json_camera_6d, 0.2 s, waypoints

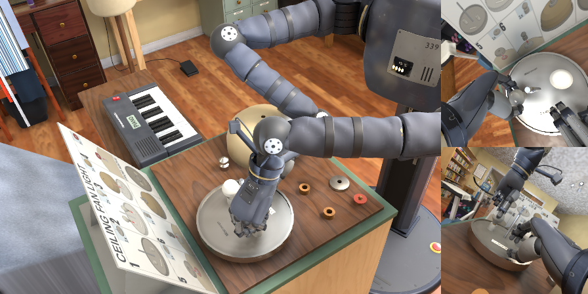R 103 104 935, -41 90 17, -66 -16 -73, 18, tips 15 31 125, 23 64 125, 6 64 125, -10 40 66, -21 39 60. L 77 152 841, 35 54 77, 71 -69 17, 34, tips 15 -22 124, 24 -72 126, 6 -71 126, -10 -41 57, -22 -41 52. Camera 778, -9 -73 -67
{"right": {"position": [0.103, 0.104, 0.935], "rotation": [0.626, 0.414, -0.660, -0.663, -0.163, -0.731], "gripper": 0.018, "thumb": [0.015, 0.031, 0.125], "index": [0.023, 0.064, 0.125], "middle": [0.006, 0.064, 0.125], "ring": [-0.010, 0.040, 0.066], "little": [-0.021, 0.039, 0.060]}, "left": {"position": [0.077, 0.152, 0.841], "rotation": [-0.616, -0.486, 0.620, 0.708, -0.687, 0.166], "gripper": 0.034, "thumb": [0.015, -0.022, 0.124], "index": [0.024, -0.072, 0.126], "middle": [0.006, -0.071, 0.126], "ring": [-0.010, -0.041, 0.057], "little": [-0.022, -0.041, 0.052]}}

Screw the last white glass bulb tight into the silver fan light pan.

{"right": {"position": [0.102, 0.111, 0.941], "rotation": [0.626, 0.422, -0.655, -0.664, -0.152, -0.732], "gripper": 0.040, "thumb": [0.012, 0.008, 0.126], "index": [0.024, 0.064, 0.126], "middle": [0.006, 0.064, 0.126], "ring": [-0.010, 0.041, 0.066], "little": [-0.021, 0.039, 0.059]}, "left": {"position": [0.076, 0.151, 0.843], "rotation": [0.179, -0.683, 0.708, 0.894, -0.187, -0.406], "gripper": 0.020, "thumb": [0.015, -0.033, 0.122], "index": [0.023, -0.064, 0.125], "middle": [0.006, -0.065, 0.124], "ring": [-0.010, -0.042, 0.057], "little": [-0.021, -0.041, 0.051]}}
